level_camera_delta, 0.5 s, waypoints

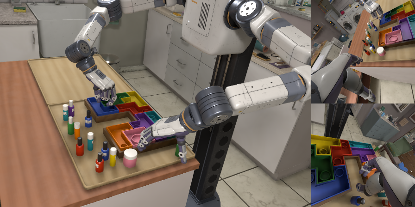R -136 603 1038, 0 100 1, 97 0 -25, 28, tips 15 24 124, 24 67 126, 6 66 125, -10 40 66, -21 39 60. L 87 516 646, 0 100 0, 89 0 -47, 96, tips 15 12 123, 21 -106 124, 4 -106 125, -13 -107 122, -28 -104 102. Base. Camera 715, 6 49 87, 99 -12 0

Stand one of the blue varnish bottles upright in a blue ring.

R442509469499533501491t500508499i500495499m500496499l501500499 L501500499
